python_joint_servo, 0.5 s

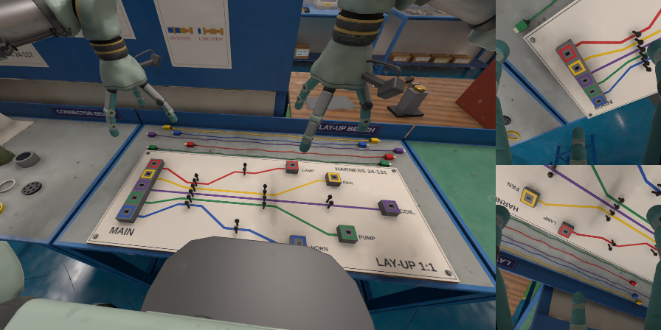R joints 111 28 -80 101 -117 134 119, 438 -111 1104, 0 0 -100, 0 100 0, 142, tips 0 -82 147, 71 41 147, -71 41 147. L joints 118 51 -105 90 -113 119 -92, 508 334 1045, 0 0 -100, 0 -100 0, 142, tips 0 82 147, 71 -41 147, -71 -41 147. Torso joints 307. Base. Camera 104 9 1340, 66 7 -75, 10 -99 0
right.servo_j([1.937, 0.496, -1.388, 1.771, -2.034, 2.333, 2.068])
right.gripper.move(0.142)
right.move_thumb(0.000, -0.082, 0.147)
right.move_index(0.071, 0.041, 0.147)
right.move_middle(-0.071, 0.041, 0.147)
left.servo_j([2.053, 0.883, -1.834, 1.572, -1.975, 2.076, -1.609])
left.gripper.move(0.142)
left.move_thumb(0.000, 0.082, 0.147)
left.move_index(0.071, -0.041, 0.147)
left.move_middle(-0.071, -0.041, 0.147)
torso.move(0.307)
base.move(0.000, 0.000, 0.000)

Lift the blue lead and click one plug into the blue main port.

right.servo_j([1.922, 0.526, -1.436, 1.744, -2.061, 2.308, 2.007])
right.gripper.move(0.121)
right.move_thumb(0.000, -0.068, 0.146)
right.move_index(0.058, 0.033, 0.147)
right.move_middle(-0.058, 0.033, 0.147)
left.servo_j([1.996, 0.872, -1.792, 1.534, -2.000, 2.059, -1.302])
left.gripper.move(0.121)
left.move_thumb(0.000, 0.068, 0.147)
left.move_index(0.058, -0.034, 0.147)
left.move_middle(-0.058, -0.034, 0.147)
